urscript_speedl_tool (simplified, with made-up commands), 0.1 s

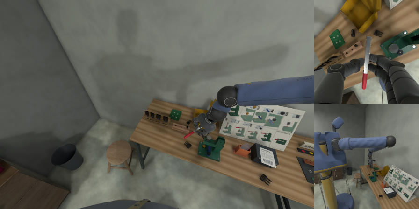R 269 670 448, -4 95 31, 54 28 -79, 6, tips 0 -15 176, 15 14 178, -15 13 178. Base. Camera 877, 0 70 71, 100 0 0

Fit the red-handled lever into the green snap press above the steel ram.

speedl(in_tool([0.112, 0.112, -0.078, -0.42, -0.19, 1.12]), a=5)
rq_move(255)
set_thumb([0.000, 0.000, 0.000])
set_index([0.000, 0.000, 0.000])
set_middle([0.000, 0.000, 0.000])
set_base([0.000, 0.000, 0.00])
